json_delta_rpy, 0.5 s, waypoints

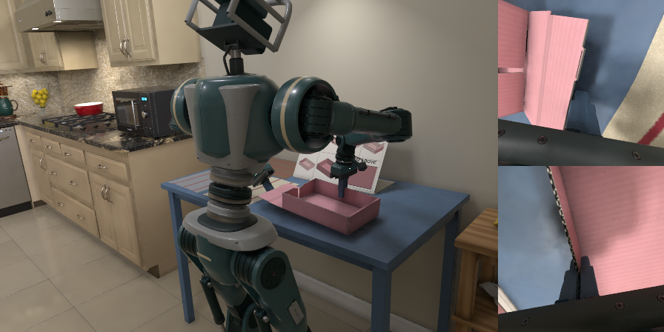R 491 -24 857, 0 8 -100, -100 -1 0, 2. L 392 236 824, 0 -65 -76, 0 76 -65, 0. Base. Camera -672 -778 1374, 65 70 -28, 72 -69 -7

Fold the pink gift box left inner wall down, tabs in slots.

{"right": {"position": {"x": -1.0, "y": 1.8, "z": -0.4}, "rotation": {"roll": 0.5, "pitch": 0.3, "yaw": 0.0}, "grip": 0.12}, "left": {"position": {"x": 0.0, "y": -1.3, "z": 0.1}, "rotation": {"roll": -0.1, "pitch": 0.0, "yaw": -0.1}}, "base": {"forward": -0.1, "left": 0.0, "turn_left": 0.0}}
